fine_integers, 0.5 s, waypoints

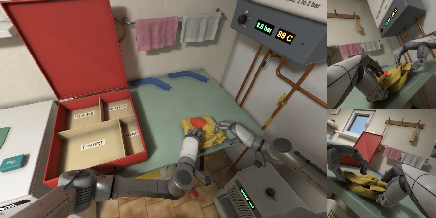R 482 -360 36, 47 48 -74, 71 29 64, 24, tips 17 37 131, 24 74 134, 6 80 134, -11 82 131. L 467 -254 35, 49 -52 -70, -73 19 -66, 43, tips 14 -24 133, 25 -83 135, 7 -83 135, -11 -83 132. Base. Head -12 46. Camera 132 -19 647, 68 -14 -72, -20 -98 0
48151,-36035,3566,14391,23891,10478,2408,1657,3669,13086,2370,7355,13373,642,8039,13407,-1105,8164,13149,46750,-25361,3496,-15285,23170,-11506,4349,1420,-2357,13336,2490,-8304,13535,658,-8346,13545,-1140,-8340,13169,0,0,0,-2024,8007

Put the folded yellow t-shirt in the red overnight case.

47856,-36310,2983,14385,23885,10474,0,1747,5667,12494,2311,5632,13044,644,6509,13271,-1103,6947,13156,46533,-25122,2932,-15257,23144,-11514,2881,1481,-2962,13387,2488,-7297,13535,655,-7365,13544,-1137,-7206,13169,23,-5,2,-2020,8008
